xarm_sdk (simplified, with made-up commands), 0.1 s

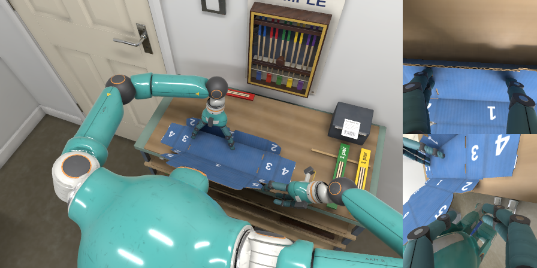R 280 -205 914, 2 71 -71, 7 -71 -71, 47, tips 0 -33 145, 12 31 147, -12 31 147. L 423 54 876, -24 2 -97, -2 -100 -2, 126, tips 0 76 145, 12 -75 146, -12 -74 147. Base. Camera -128 -234 1855, 48 29 -83, 39 -92 -9
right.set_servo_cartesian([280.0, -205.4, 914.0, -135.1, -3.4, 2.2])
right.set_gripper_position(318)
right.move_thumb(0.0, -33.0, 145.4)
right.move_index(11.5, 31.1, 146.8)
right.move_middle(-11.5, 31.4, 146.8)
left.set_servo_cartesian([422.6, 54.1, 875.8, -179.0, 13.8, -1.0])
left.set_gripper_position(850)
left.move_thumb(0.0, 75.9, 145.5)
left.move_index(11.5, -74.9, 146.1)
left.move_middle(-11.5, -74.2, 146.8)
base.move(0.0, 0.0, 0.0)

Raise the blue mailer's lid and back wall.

right.set_servo_cartesian([282.9, -205.3, 913.5, -135.5, -0.1, -0.6])
right.set_gripper_position(323)
right.move_thumb(0.0, -32.9, 145.1)
right.move_index(11.5, 31.5, 146.8)
right.move_middle(-11.5, 32.0, 147.1)
left.set_servo_cartesian([421.3, 55.0, 864.7, -178.4, 14.2, -0.8])
left.set_gripper_position(797)
left.move_thumb(0.0, 69.3, 148.1)
left.move_index(11.5, -61.4, 150.5)
left.move_middle(-11.5, -73.7, 147.0)
base.move(0.1, 0.0, 0.0)
